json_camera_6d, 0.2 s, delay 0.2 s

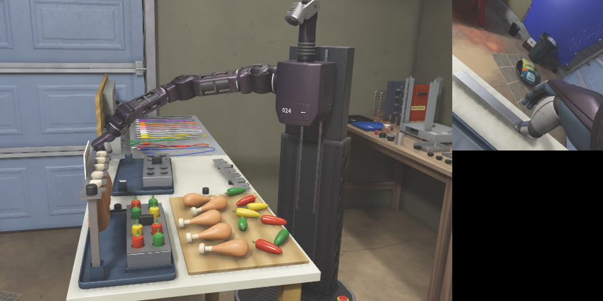R -463 42 1618, -2 96 26, -98 4 -20, 29, tips 12 18 105, 20 60 106, 6 60 105, -8 33 56, -18 33 50. Base. Camera 535, 2 -96 -27
{"arm": {"position": [-0.463, 0.042, 1.618], "rotation": [0.208, 0.263, -0.942, -0.978, 0.039, -0.205], "gripper": 0.029, "thumb": [0.012, 0.018, 0.105], "index": [0.020, 0.060, 0.106], "middle": [0.006, 0.060, 0.105], "ring": [-0.008, 0.033, 0.056], "little": [-0.018, 0.033, 0.050]}, "base": [0.000, 0.000, 0.000]}

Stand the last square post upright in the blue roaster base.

{"arm": {"position": [-0.462, 0.045, 1.619], "rotation": [0.207, 0.268, -0.941, -0.978, 0.035, -0.205], "gripper": 0.029, "thumb": [0.013, 0.018, 0.105], "index": [0.020, 0.060, 0.106], "middle": [0.006, 0.060, 0.105], "ring": [-0.008, 0.034, 0.055], "little": [-0.018, 0.033, 0.050]}, "base": [0.000, 0.000, 0.000]}
